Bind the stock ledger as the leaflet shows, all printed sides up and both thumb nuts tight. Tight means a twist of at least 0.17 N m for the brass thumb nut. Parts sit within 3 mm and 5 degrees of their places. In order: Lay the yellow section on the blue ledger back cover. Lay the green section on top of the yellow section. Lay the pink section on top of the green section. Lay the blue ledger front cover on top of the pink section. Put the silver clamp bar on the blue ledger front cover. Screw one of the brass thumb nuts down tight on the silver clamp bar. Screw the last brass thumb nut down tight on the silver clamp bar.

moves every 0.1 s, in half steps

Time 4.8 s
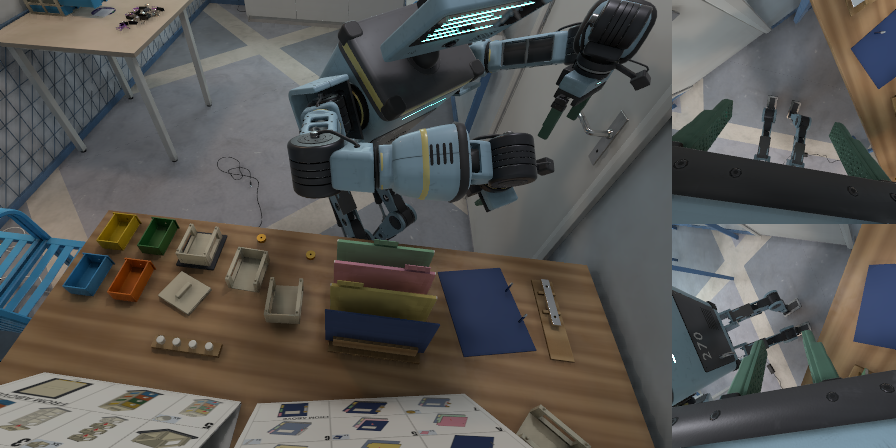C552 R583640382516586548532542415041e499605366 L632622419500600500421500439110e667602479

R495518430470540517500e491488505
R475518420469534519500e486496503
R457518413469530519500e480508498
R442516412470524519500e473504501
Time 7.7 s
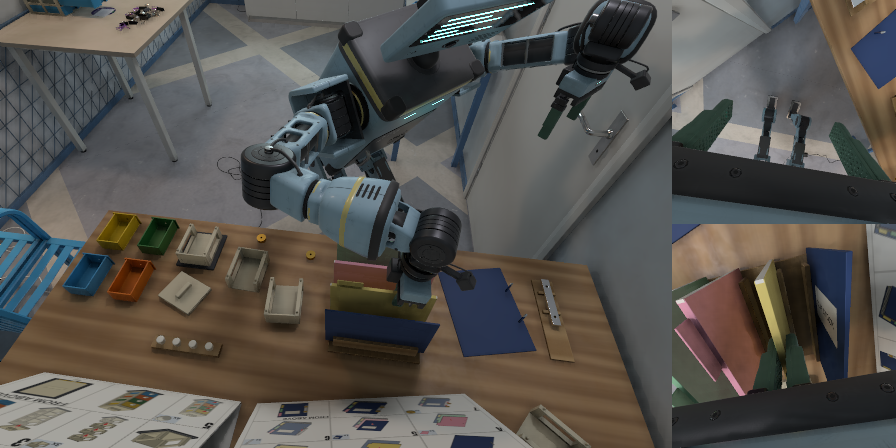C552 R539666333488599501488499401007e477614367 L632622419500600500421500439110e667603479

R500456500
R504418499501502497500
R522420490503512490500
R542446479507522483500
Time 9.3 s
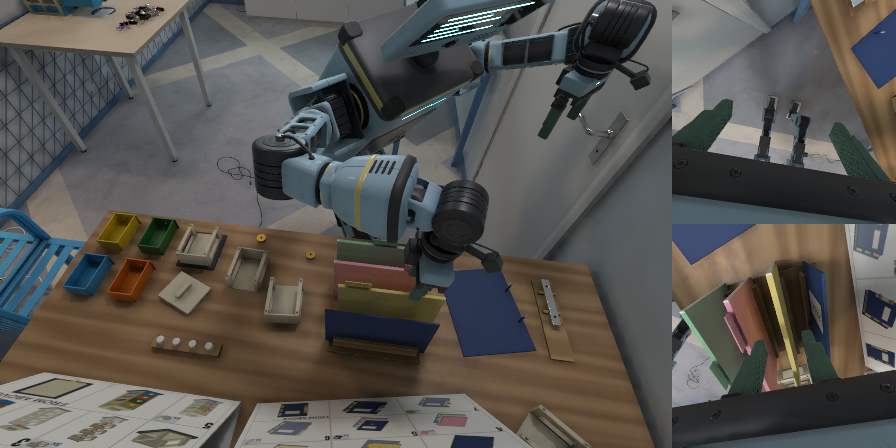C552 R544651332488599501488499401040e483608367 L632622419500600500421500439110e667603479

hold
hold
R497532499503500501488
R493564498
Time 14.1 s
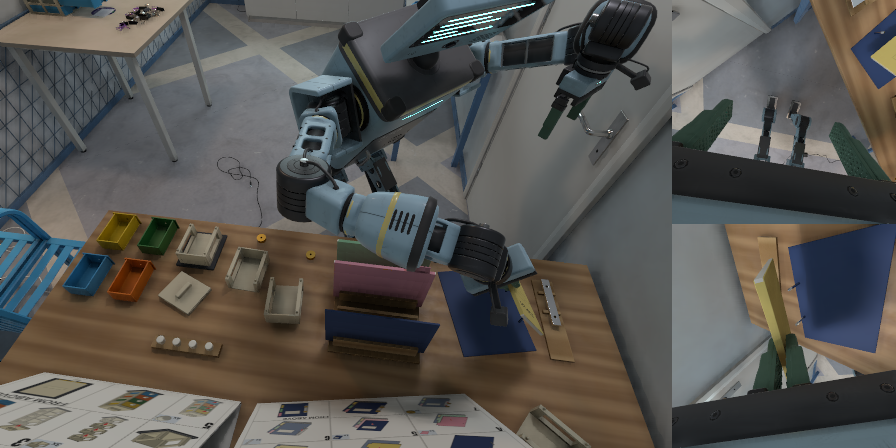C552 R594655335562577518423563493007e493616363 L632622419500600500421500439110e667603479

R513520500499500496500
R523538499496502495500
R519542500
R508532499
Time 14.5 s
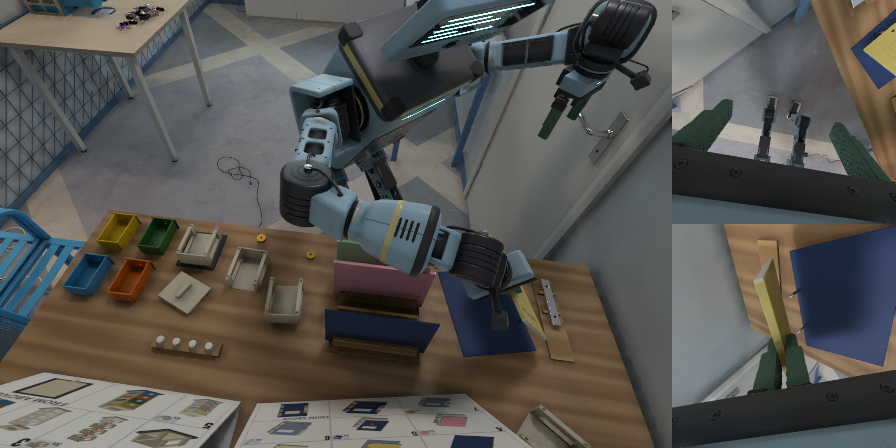C552 R598662335564576516424565492007e494619362 L632622419500600500421500439110e667603479

R500520500
R500512500
R500510500
R500510500
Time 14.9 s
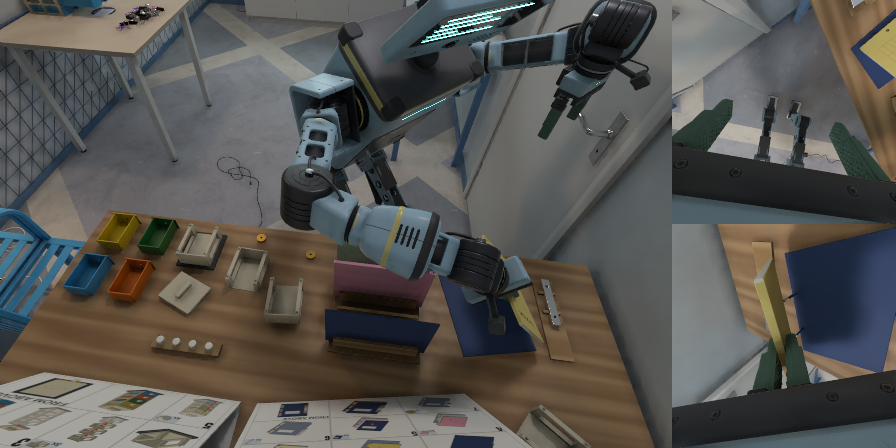C552 R598665335564575516425565492007e494621362 L632622419500600500421500439110e667603479

R500510500
R503510501
R504508501
R504508501
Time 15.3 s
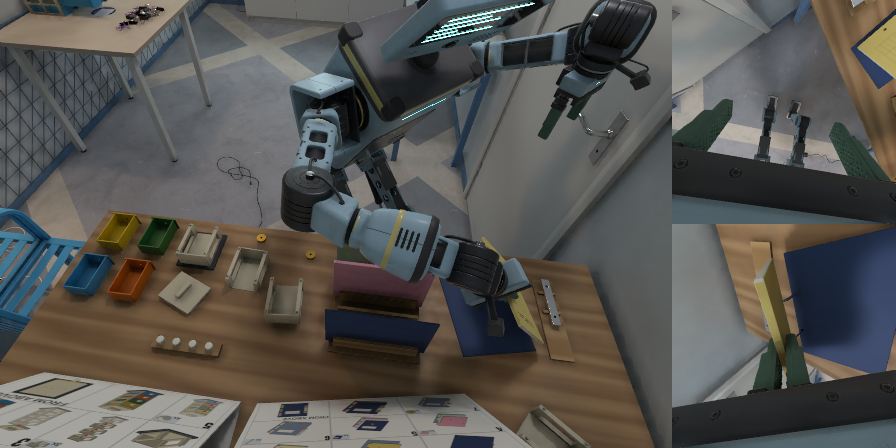C552 R598667336564575516425566493007e495622361 L632622419500600500421500439110e667603479

hold
hold
R494512500501500485500
R485520499501500472515
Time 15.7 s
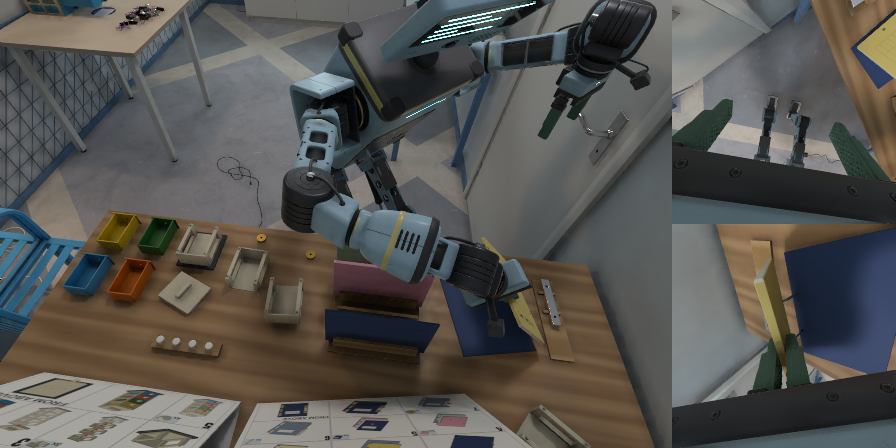C552 R599668336567572517428569493007e493624361 L632622419500600500421500439110e667603479

R484516497502500480512
R495504498500500494500
R502498499
R500502500498500501521
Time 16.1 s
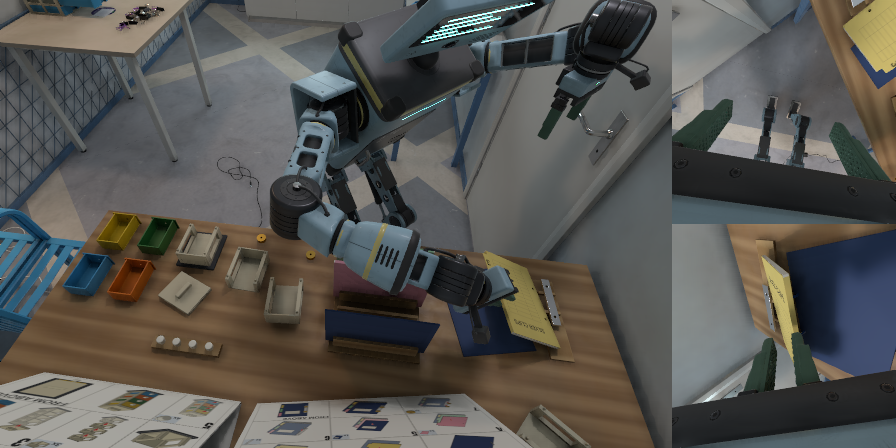C552 R597670335573566517434575493019e488628361 L632622419500600500421500439110e667603479

R497506499
R497512499500500500534
R498524501
R498534501501500502532
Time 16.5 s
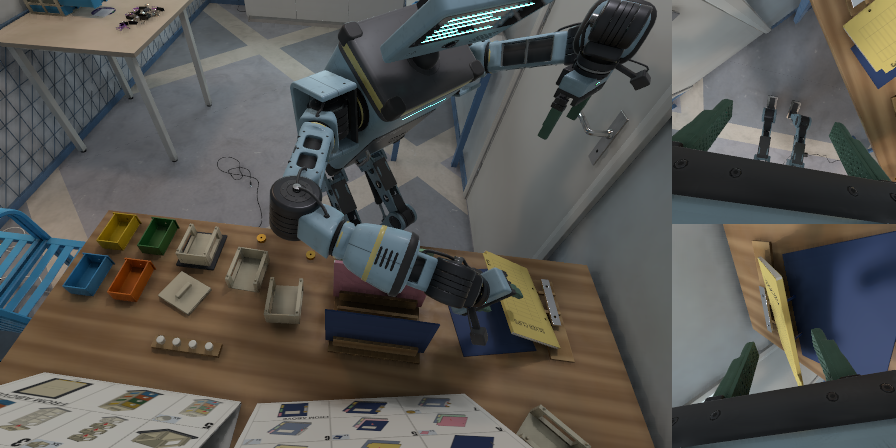C552 R596673335573566517434575493063e488629361 L632622419500600500421500439110e667603479

R496546499499500515500
R496554499498502530523
R498558501497502535500
R496556499495500535500e550478498
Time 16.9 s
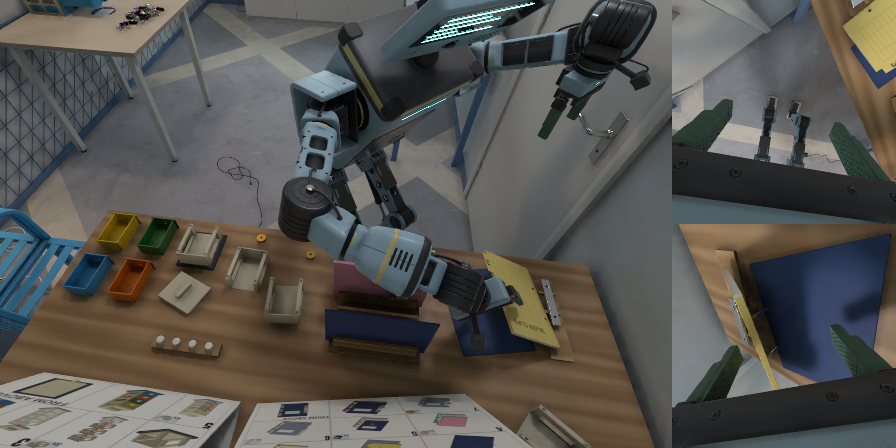C552 R596684335560578516422562493100e494628361 L632622419500600500421500439110e667603479

R487538498497500533500
R480520498497500528500
R478512497499500522500
R480506496499500515500
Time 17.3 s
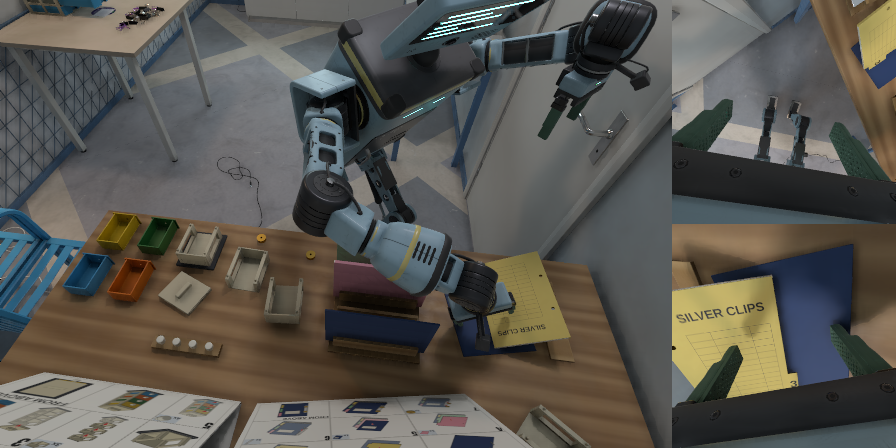C552 R592690335542589514411544492100e501624361 L632622419500600500421500439110e667602479

R487502498
R496500501499500503500
hold
hold
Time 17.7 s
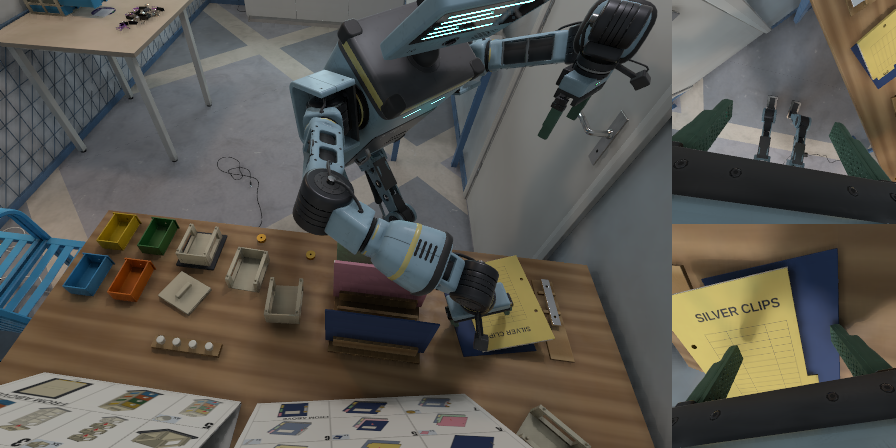C552 R590691335539591514409541491100e501623361 L632622419500600500421500439110e667602479

R512484504511526502500
R525468511523554505500
R539462516528564507500
R549466519531562510500
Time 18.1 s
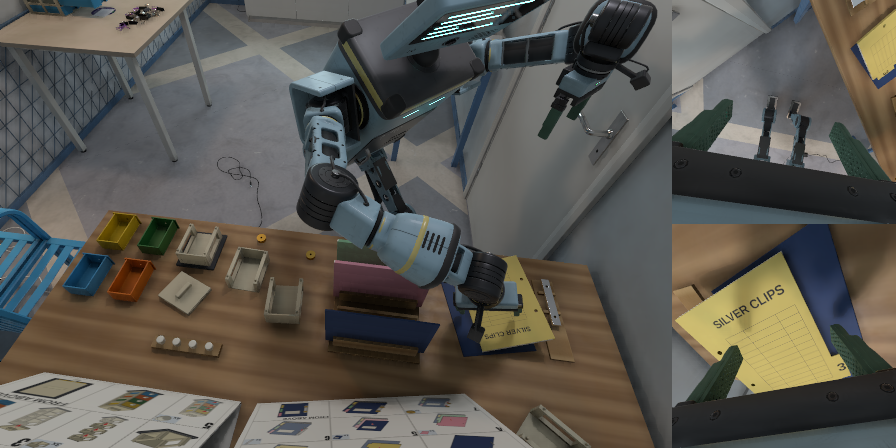C552 R595685337541590513411537526100e504620361 L632622419500600500421500439110e667602479

R558470522532560512500
R561474523531562515500e564472514
R561476523526564514500e567468517
R561476523520564514500e563464523
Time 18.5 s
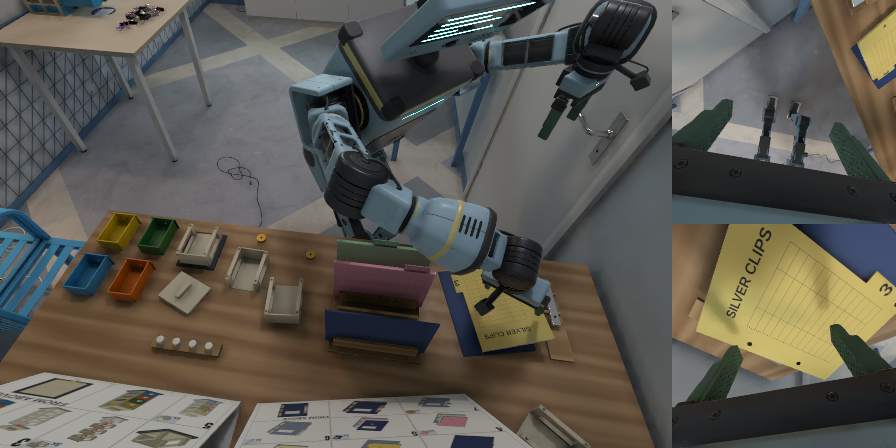C552 R608679342539591515432517571100e518614364 L632622419500600500421500439110e667603479

R560480522515566514500
R557488518513568513500
R547500513513568513500
R537506508512564511500
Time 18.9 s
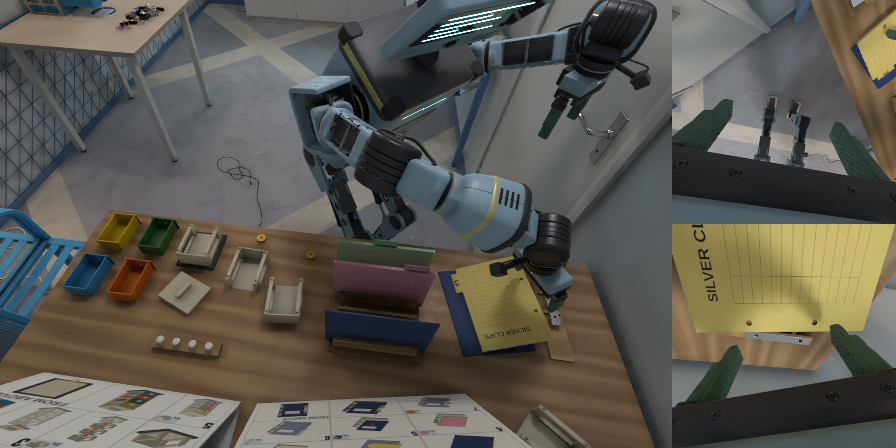C552 R620677346535593506474503597100e531607370 L632622419500600500421500439110e667602479

R521508505506540506500
hold
R500500500
hold
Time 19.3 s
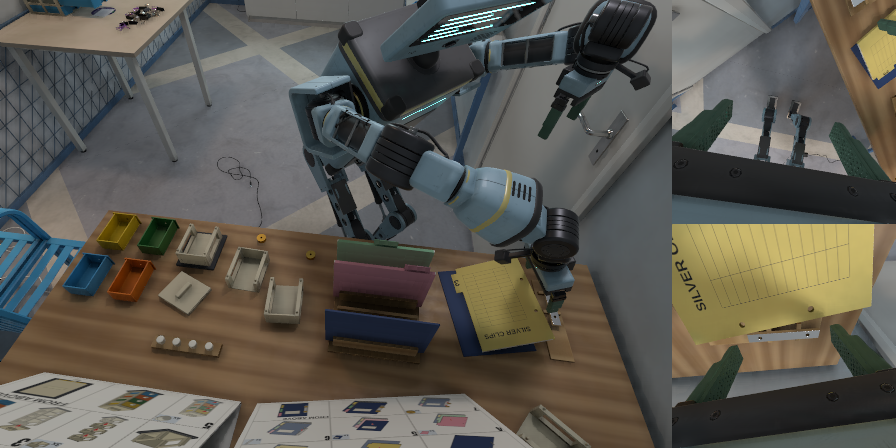C552 R623678346533594503492500600100e535606372 L632622419500600500421500439110e667602479

R502504499
R509520497499500498500
R515536495499500496500
R511534496499500496500
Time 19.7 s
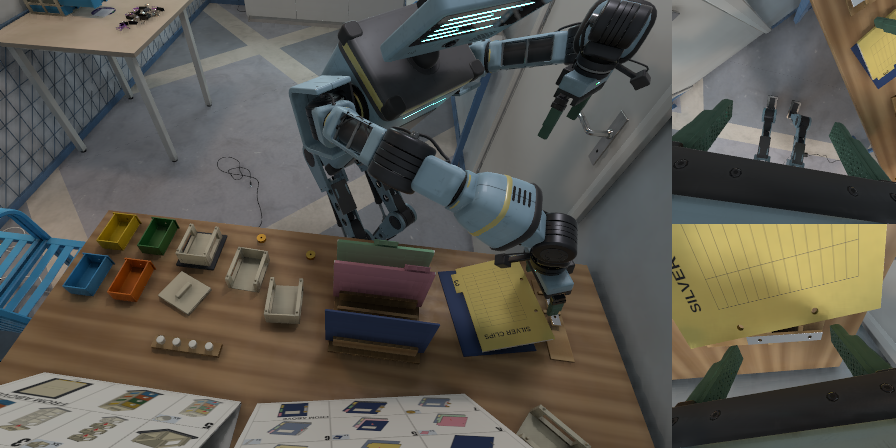C552 R625682346535594502492501600100e537609372 L632622419500600500421500439110e667603479

R504522499
R494514500501500502500
R487512498502500506500
R484508497502498506500
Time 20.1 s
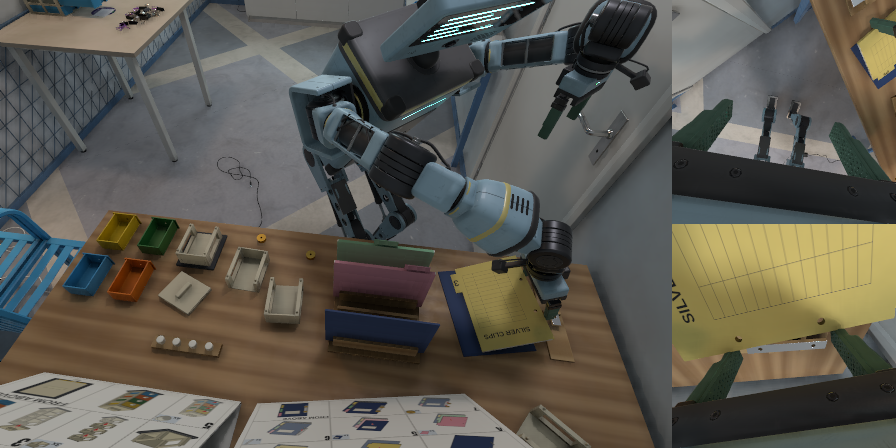C552 R624685346534594503491500600100e537611371 L632622419500600500421500439110e667602479

R484506497499498504500
R489504499499500504500
R492504501
hold
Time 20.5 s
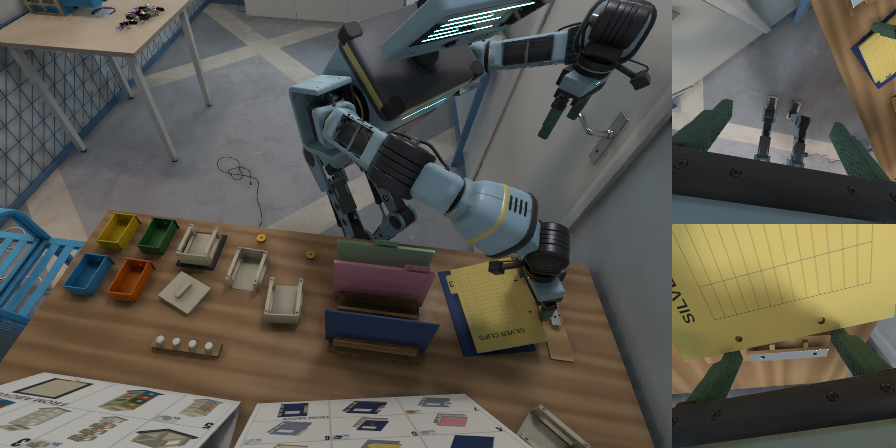C552 R622686345531595503491500600100e536611371 L632622419500600500421500439110e667602479

hold
R499500498
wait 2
R498500501
R496502499501500502500
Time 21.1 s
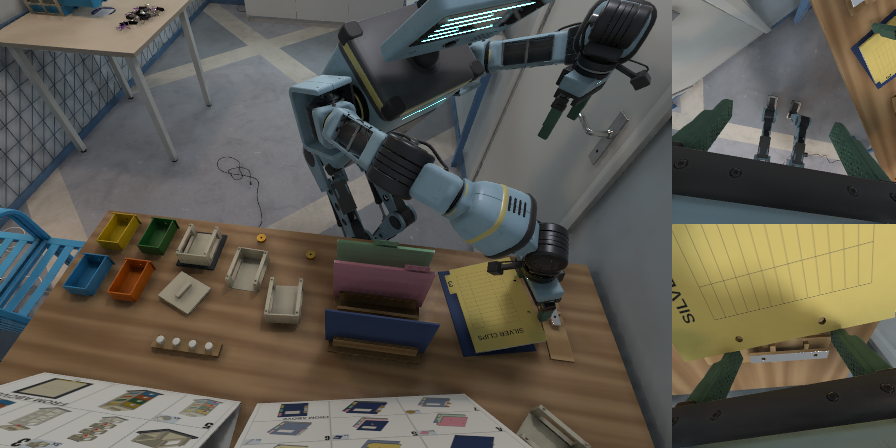C552 R621687345531595503491500600100e536610371 L632622419500600500421500439110e667603479

R494502500
R496502499499500503500
hold
R500500500500500500500
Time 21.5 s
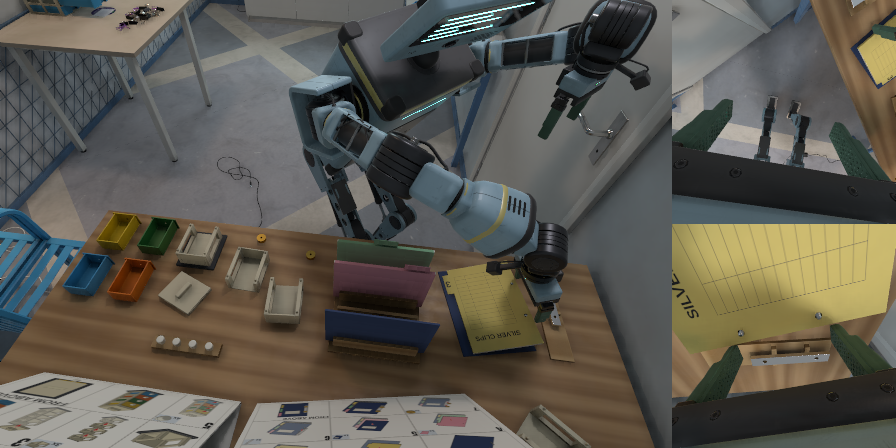C552 R620687345529596503491500600100e536610371 L632622419500600500421500439110e667603479

hold
hold
R494500500
R487500500
R489508499
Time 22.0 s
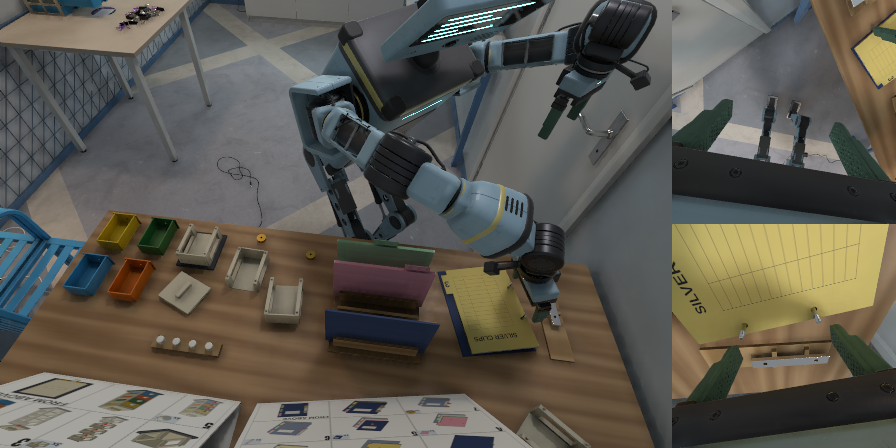C552 R619687345530595503491500600100e535610370 L632622419500600500421500439110e667603479

R496520499
R500528500
R500530500
R500526500
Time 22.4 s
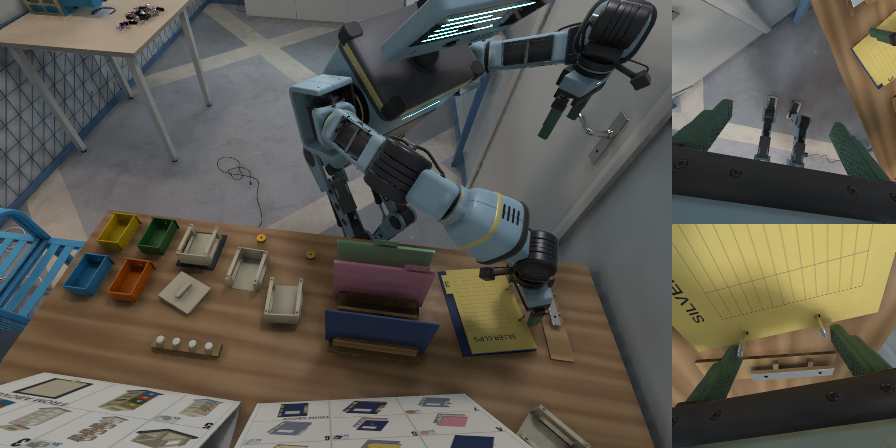C552 R618693345530595503491500600100e535612370 L632622419500600500421500439110e667603479

R500520500
hold
hold
hold
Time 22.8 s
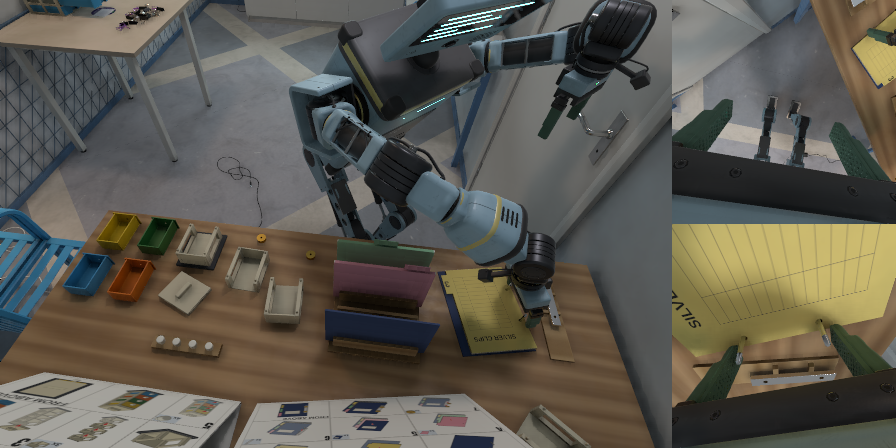C552 R618694345530595502491500600100e535613370 L632622419500600500421500439110e667602479

R500466500
R498432501502496499494
R489432504502476495500
R477458508503456490491
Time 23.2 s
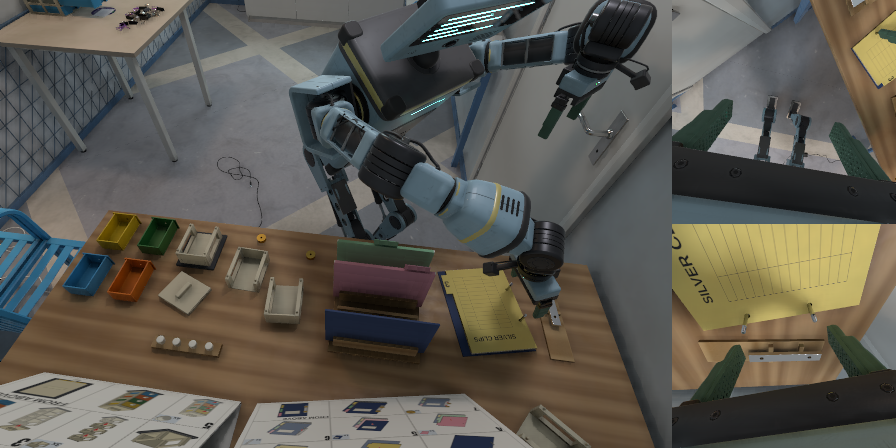C552 R617683346531595507479500598088e532609369 L632622419500600500421500439110e667602479

R473470507502446487500
R474472509499446484494
R472472510498446482500
R469470509496446482493
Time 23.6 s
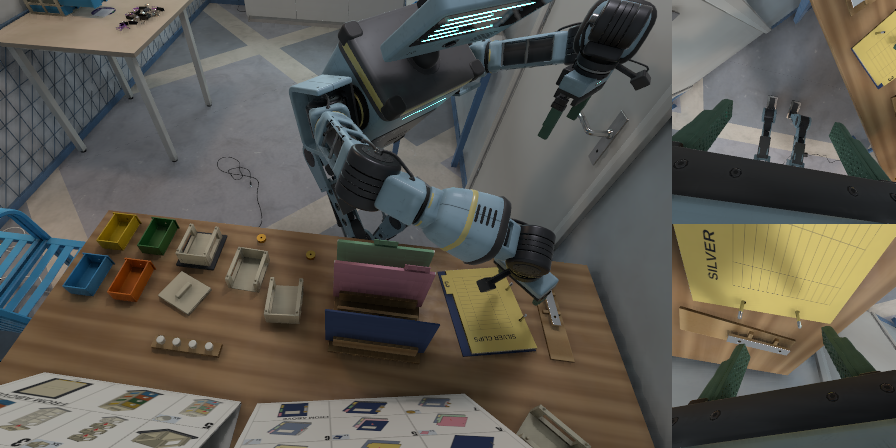C552 R610677347537591520442506581076e521612365 L632622419500600500421500439110e667603479

R468468507493448481500
R470466506493448479494
R466466505491448480500
R463464504489448481494e463500496
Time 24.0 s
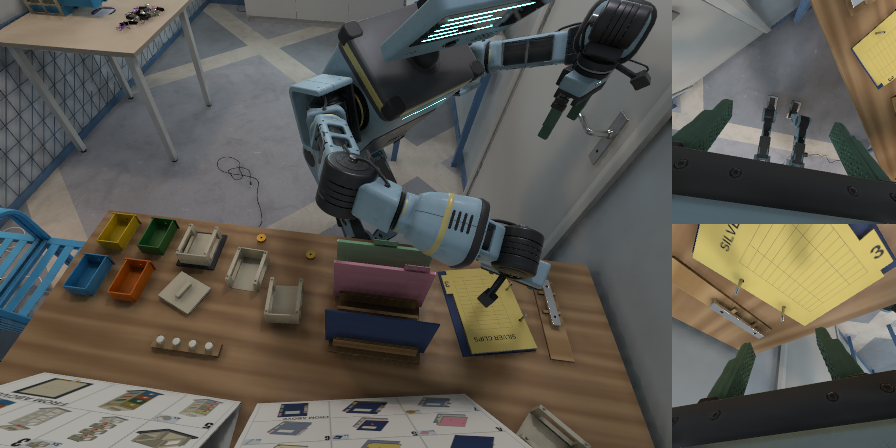C552 R603669349540587530417521551064e512614363 L632622419500600500421500439110e667603479

R461462505487448481500
R458460506487448481494
R451462506486448484500
R449464505485448486494
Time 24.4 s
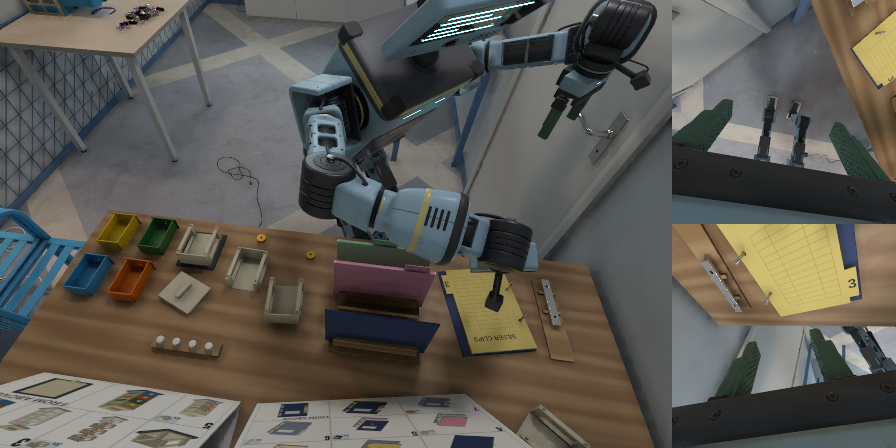C552 R593661350538585536408536513052e503614363 L632622419500600500421500439110e667602479

R443464507483448489500
R440466510482448489494
R436468511480446492500
R432472513482446496495
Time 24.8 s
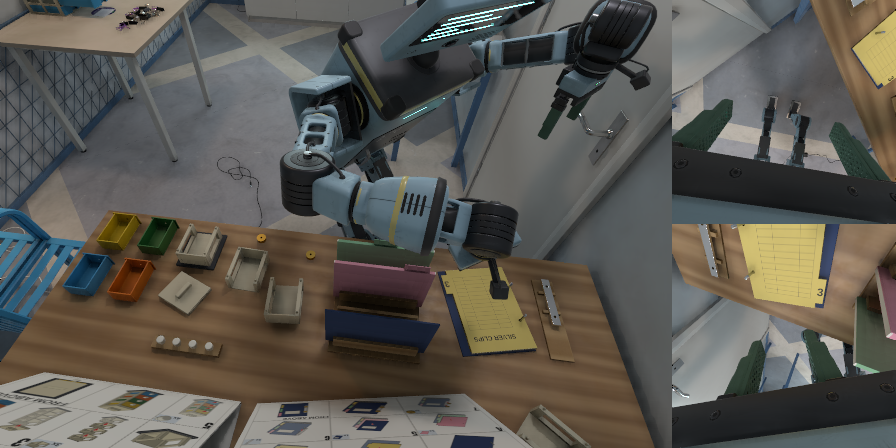C552 R580654352529588537414541470040e495613363 L632622419500600500421500439110e667602479

R431476513480448498500e463482510
R429480514479448501500e463484510
R427482517476448504500e460488512
R427486517477450506500
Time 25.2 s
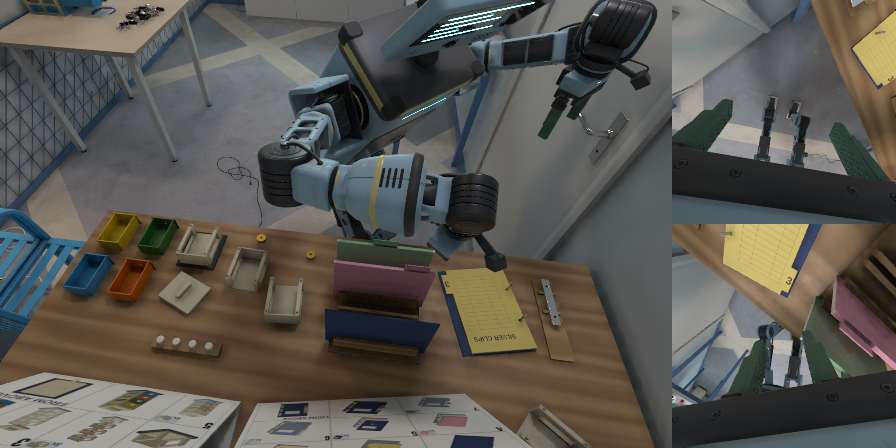C552 R564649355515594530433532433040e486610365 L632622419500600500421500439110e667602479

R429494516477450508500
R431498515477450508500
R438500515476450510500
R443504513476450510500
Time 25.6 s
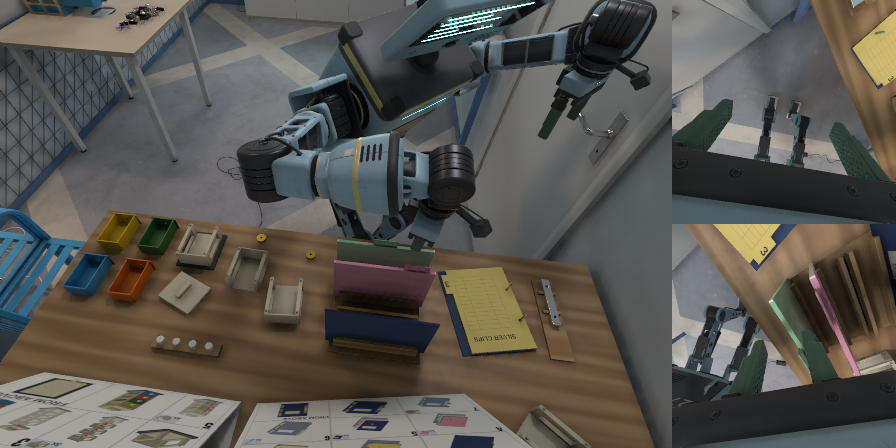C552 R549649359499599515462514408040e477610368 L632622419500600500421500439110e667603479

R455512509476450510500
R465518504478454510500
R482512502487472506500e491496505
hold
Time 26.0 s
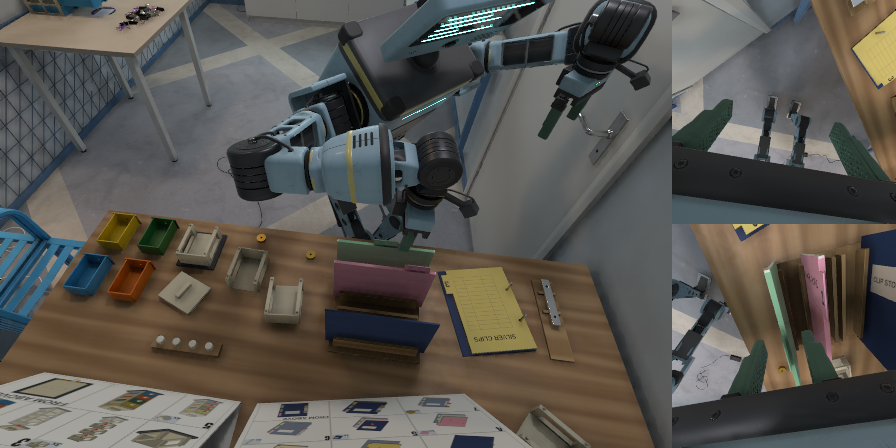C552 R543651360492600501488500401040e473611369 L632622419500600500421500439110e667603479

hold
R500500500500500500500
R500500500
R500506500500500500488
R503532501
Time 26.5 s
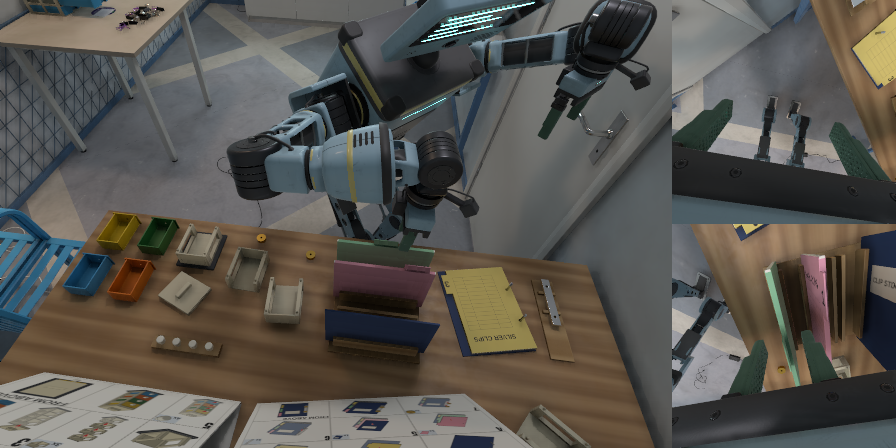C552 R543652360492600501488500401033e473611369 L632622419500600500421500439110e667603479

R503562501
R498566501
R496554499
R496534501
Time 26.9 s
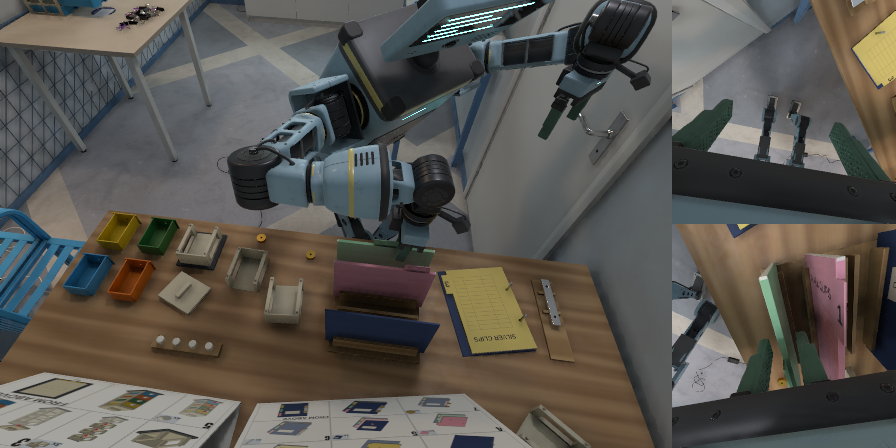C552 R543664360491600501488500401028e471616368 L632622419500600500421500439110e667603479

R498518501
hold
hold
R500500500500500500472
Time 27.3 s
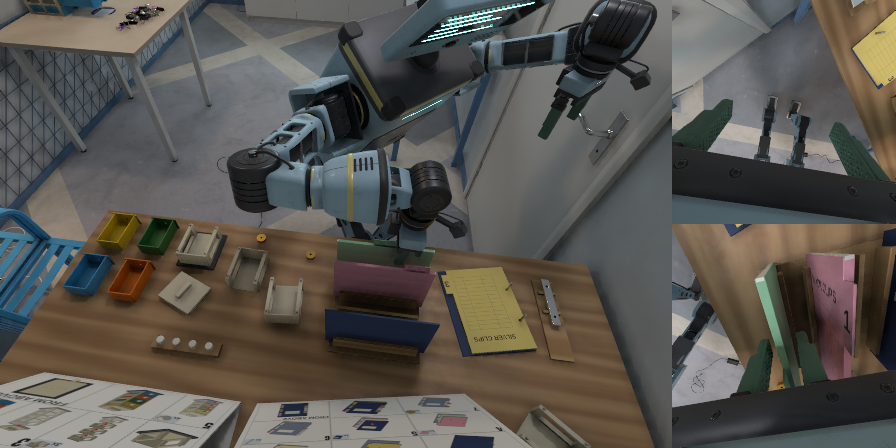C552 R543667360491600501488500401028e471617368 L632622419500600500421500439110e667603479

hold
hold
hold
hold
hold
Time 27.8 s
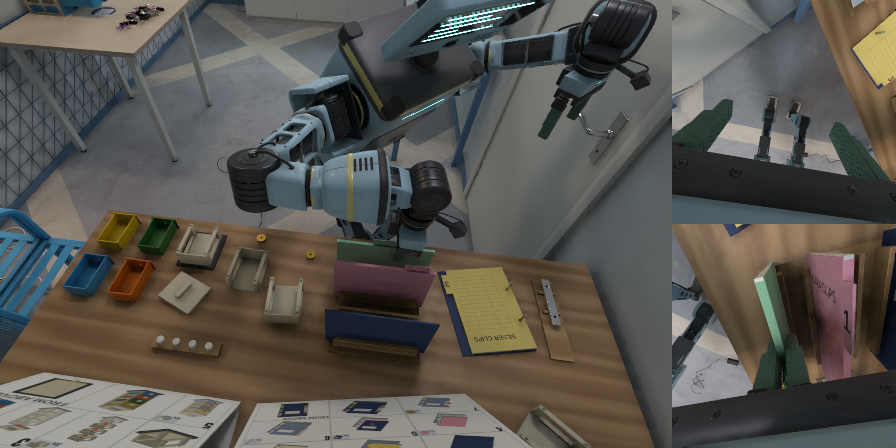C552 R543667360491600501488500401007e471617368 L632622419500600500421500439110e667603479

R500456500
R502418499502502499500e506466506
R511430501506512494500
R518466498513524487500
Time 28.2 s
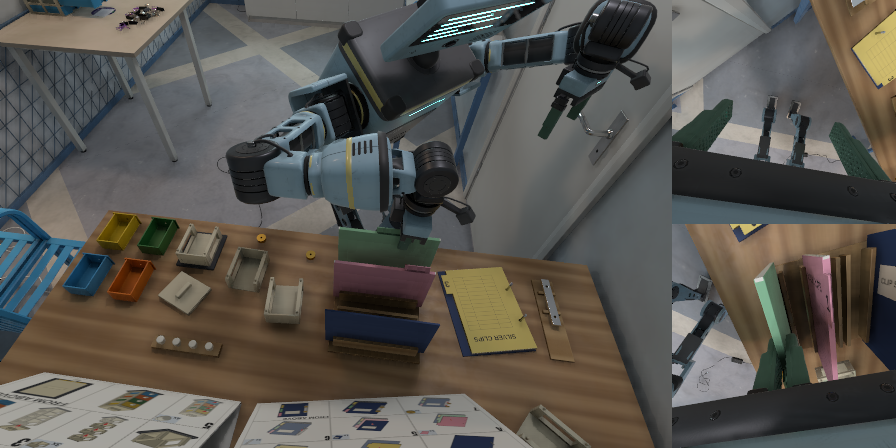C552 R544655360494600503484502401007e472612369 L632622419500600500421500439110e667602479

R526486491516530484500
R533492486516532484500
R540494486516530484500
R543496485516530484500
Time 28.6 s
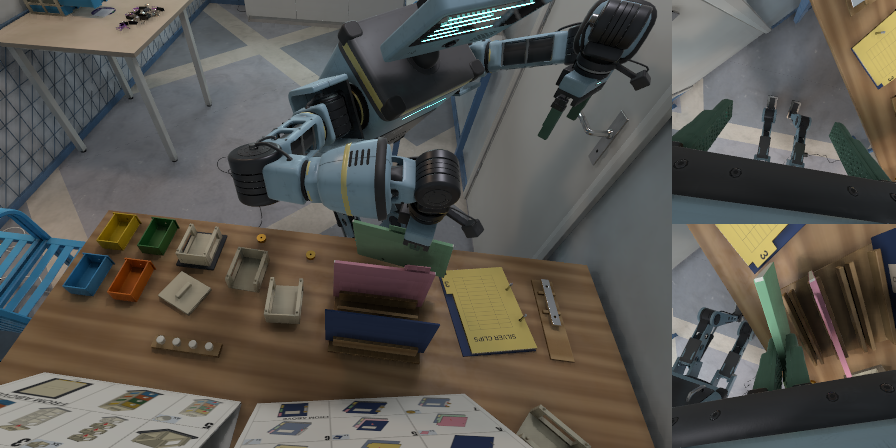C552 R551653357508599515463517409007e473613368 L632622419500600500421500439110e667602479

R547500482514530485500
R550500479514530485500
R552502478516530484500
R551502476515530482500e515500495
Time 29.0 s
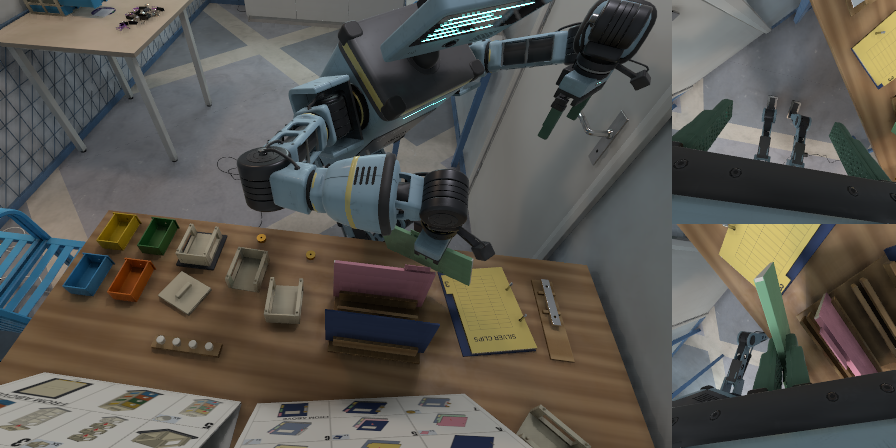C552 R562653353524594522446532422007e477615367 L632622419500600500421500439110e667602479

R551504476515530482500e515502495
R550502474514530485500
R549504470514530485500
R546504469515530482500
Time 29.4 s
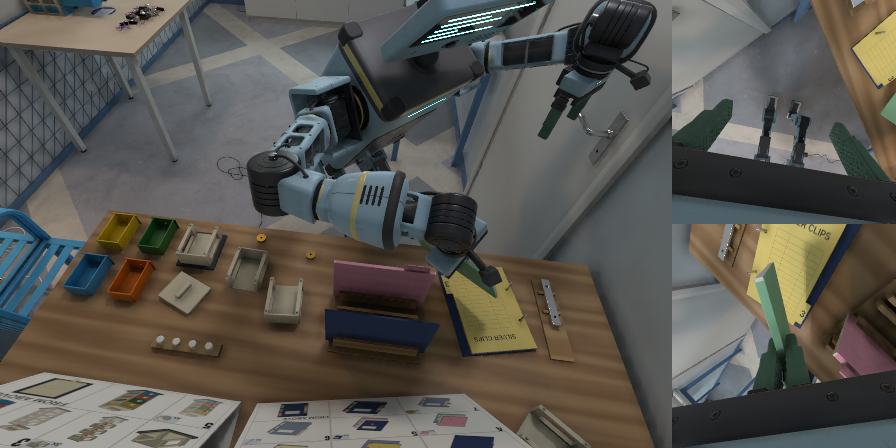C552 R573654347541588525435547441007e481616365 L632622419500600500421500439110e667603479

R544504468517530481500
R544504468518530483500
R543504470516528484500
R541506473516528484500
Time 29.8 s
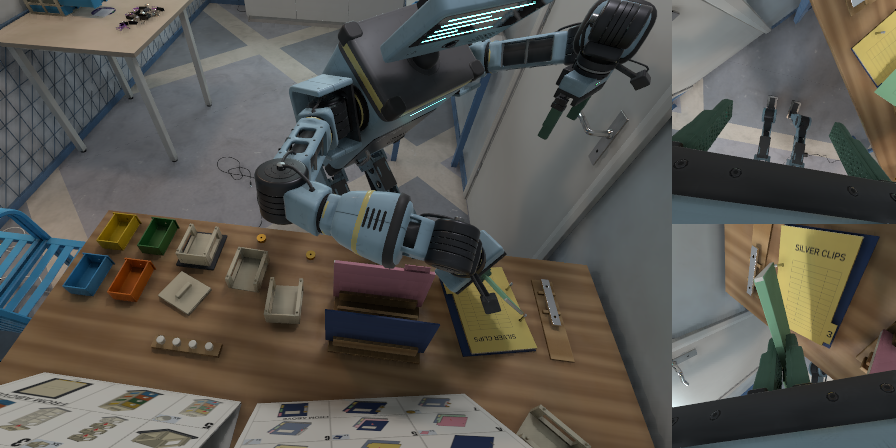C552 R583655340557578525431562463007e484620364 L632622419500600500421500439110e667603479

R540508474515530482500
R535510478515530482500
R528512482517530481500
R521514487516528484500
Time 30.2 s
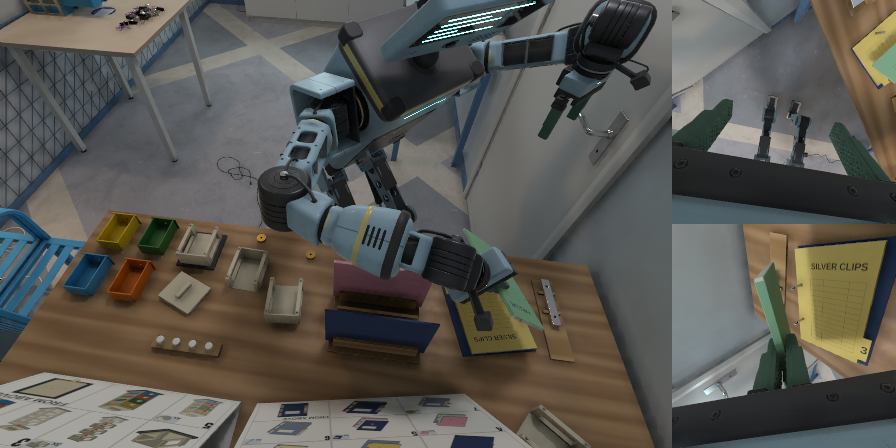C552 R590658335572567518435574486007e484624363 L632622419500600500421500439110e667603479

R510510492509516490500
hold
hold
hold
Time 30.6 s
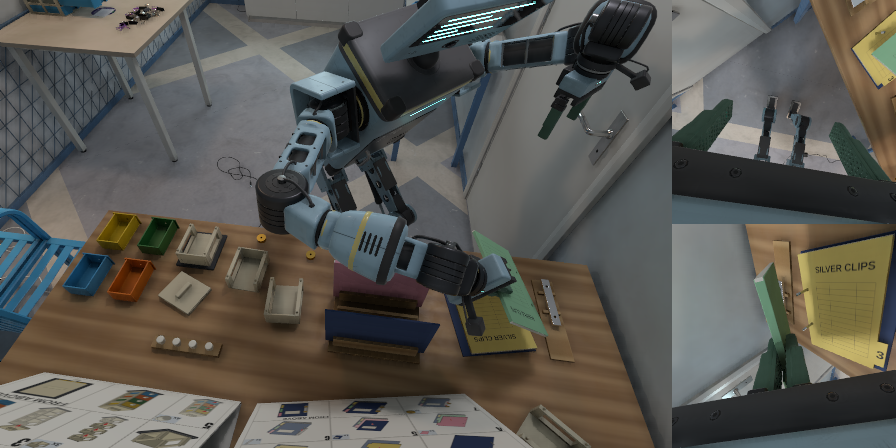C552 R592659334576563516437577494007e483626363 L632622419500600500421500439110e667603479

R508522504499502498500
R515544506497502497500e503510497
R511544507
R505530502
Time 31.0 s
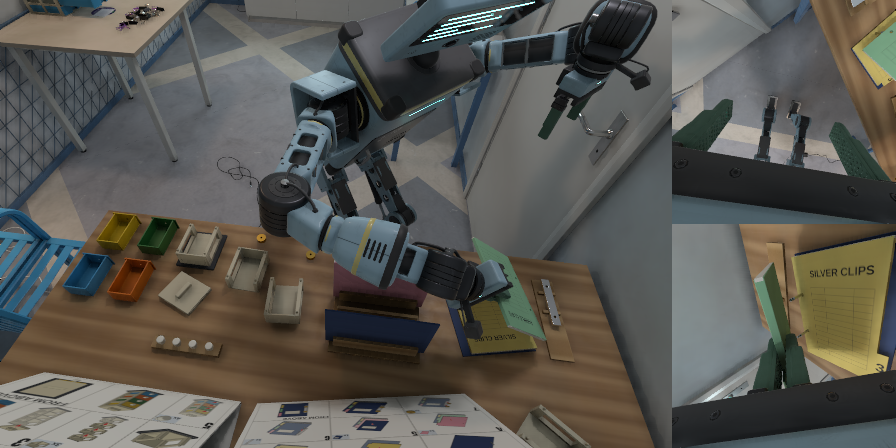C552 R594667335577562514438578493007e483627363 L632622419500600500421500439110e667602479

R500522500
R500514500
R500510500
R500510500
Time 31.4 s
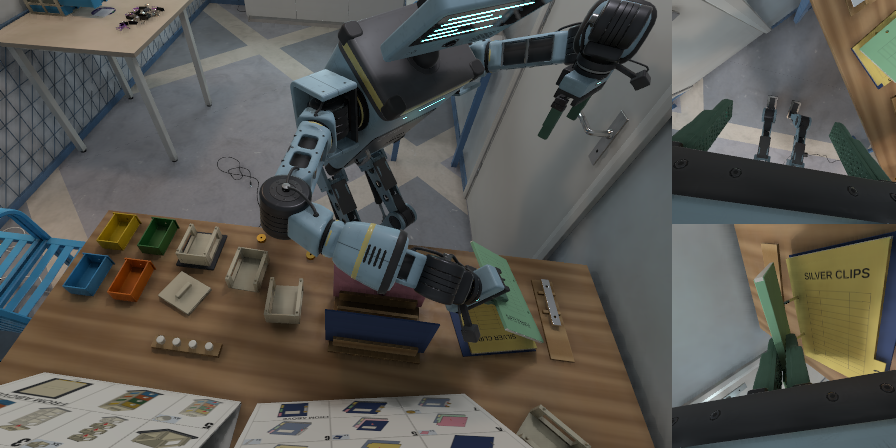C552 R594670335577562514439579494007e483629362 L632622419500600500421500439110e667602479

R502510499
R502508499
R504508501
R504508501
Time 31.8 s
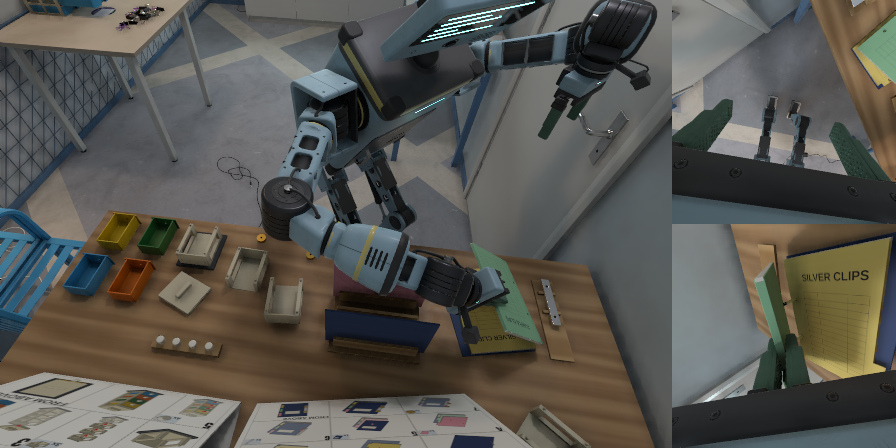C552 R595671335577562514438578494007e484630362 L632622419500600500421500439110e667602479

hold
hold
R503502501500500500514
R503502501500500500511
hold
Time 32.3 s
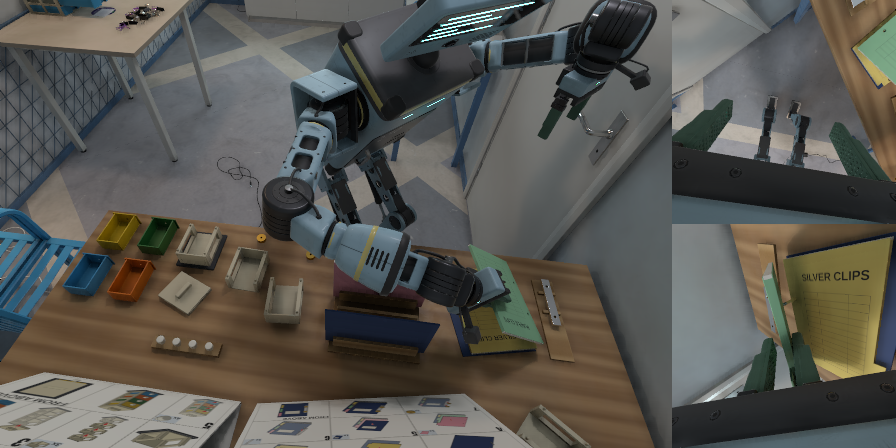C552 R595672335577562514438578494020e485630362 L632622419500600500421500439110e667602479

hold
R497500499500500500522
R496506499
R493512498500502500538
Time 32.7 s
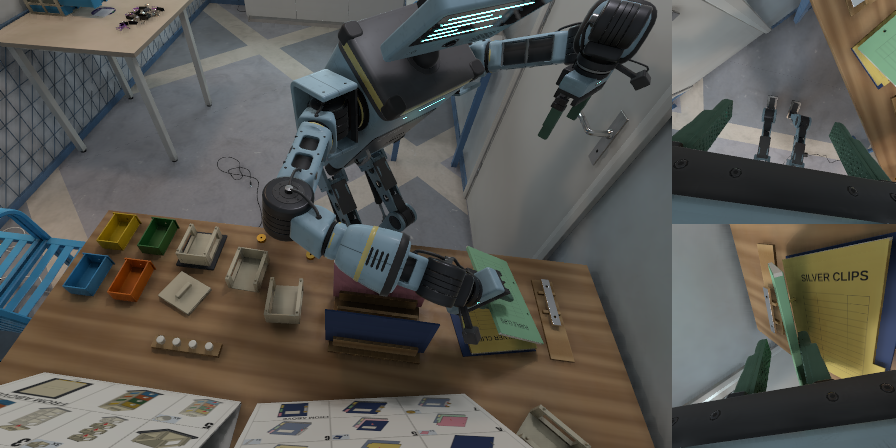C552 R595672335577562514438578493039e484630362 L632622419500600500421500439110e667602479

R491520499
R494530500499500509533
R502540499498500524500
R508544499497500533523
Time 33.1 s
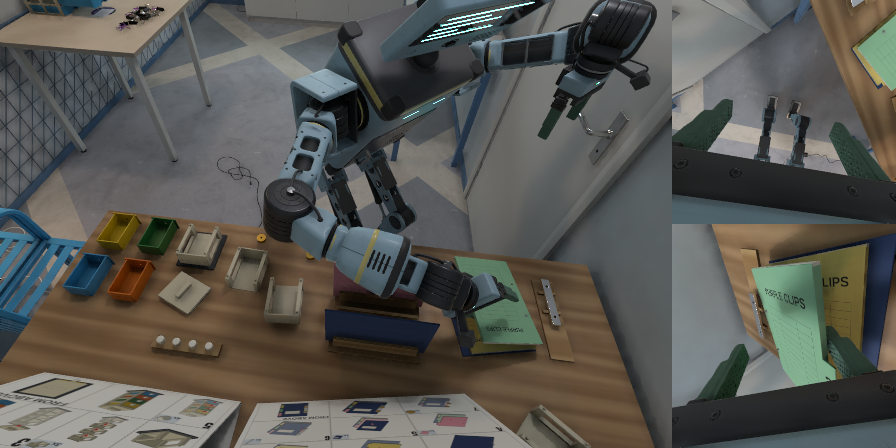C552 R594679335572569514432573493087e486630362 L632622419500600500421500439110e667602479

R506546500496500537500
R496540499496500537500
R480528498498500537500
R468516498498502532500e524470502
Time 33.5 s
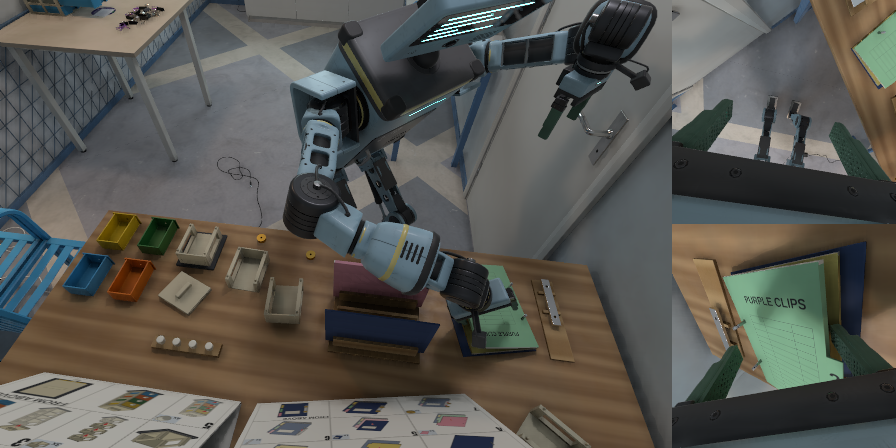C552 R593687335550586512415551492100e497625361 L632622419500600500421500439110e667602479

R463510496497502522500
R470506498498500513500
R483502500
R496500499
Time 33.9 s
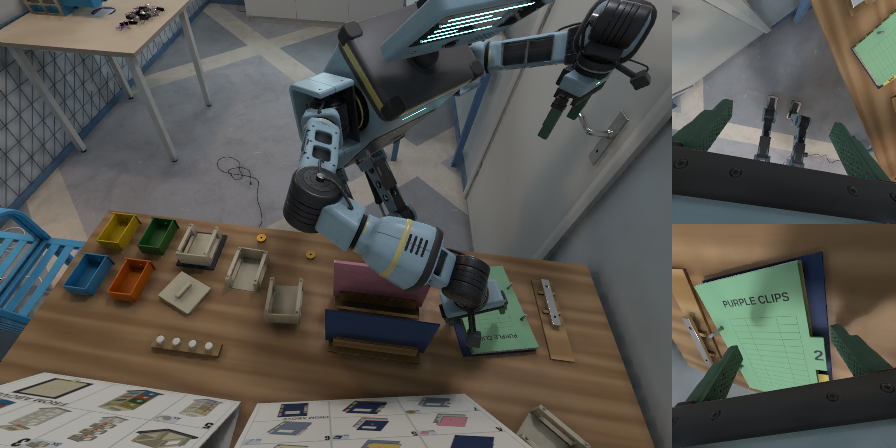C552 R587689334540591511409541492100e497622361 L632622419500600500421500439110e667603479

hold
hold
R496466506505480490490
R487432513510462480481
